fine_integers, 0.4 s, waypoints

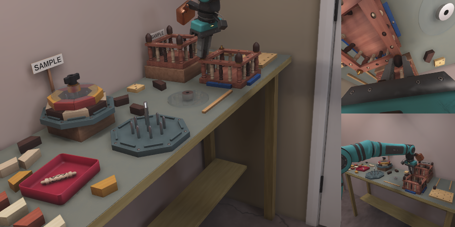R 825 73 973, 24 2 -97, -8 100 0, 22. Camera -127 950 1324, 73 -55 -41, -63 -77 -9
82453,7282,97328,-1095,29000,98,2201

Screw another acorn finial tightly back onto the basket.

82574,7449,97277,11549,26758,-1484,0
